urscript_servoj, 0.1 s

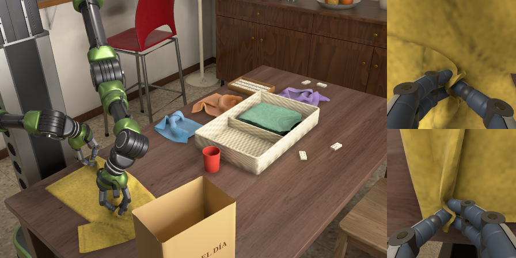R joints -24 -22 118 46 -76 111, 297 -15 32, 0 18 -98, 0 -98 -18, 0, tips 0 -8 146, 12 3 148, -12 3 147. L joints -27 37 46 40 -89 80, 568 -111 25, 0 -1 -100, -56 -83 0, 0, tips 0 7 146, 12 -7 148, -12 -6 147. Torso joints 612. Base. Camera 1406 -639 864, -59 63 -51, 74 67 -4
servoj([-0.4256, -0.3903, 2.0632, 0.8065, -1.3190, 1.9289]) # right
rq_move(255) # right
set_thumb([0.000, -0.008, 0.146]) # right
set_index([0.012, 0.003, 0.148]) # right
set_middle([-0.012, 0.003, 0.147]) # right
servoj([-0.4768, 0.6498, 0.7972, 0.6969, -1.5499, 1.3964]) # left
rq_move(255) # left
set_thumb([0.000, 0.007, 0.146]) # left
set_index([0.012, -0.007, 0.148]) # left
set_middle([-0.012, -0.006, 0.147]) # left
set_torso([0.612])
set_base([0.000, 0.000, 0.0000])

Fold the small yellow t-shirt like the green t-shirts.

servoj([-0.4256, -0.3924, 2.0693, 0.8057, -1.3216, 1.9315]) # right
set_thumb([0.000, 0.024, 0.125]) # right
set_index([0.012, -0.024, 0.131]) # right
set_middle([-0.012, -0.023, 0.132]) # right
servoj([-0.4757, 0.6425, 0.8210, 0.6976, -1.5582, 1.4131]) # left
set_thumb([0.000, -0.025, 0.124]) # left
set_index([0.012, 0.020, 0.132]) # left
set_middle([-0.012, 0.019, 0.132]) # left
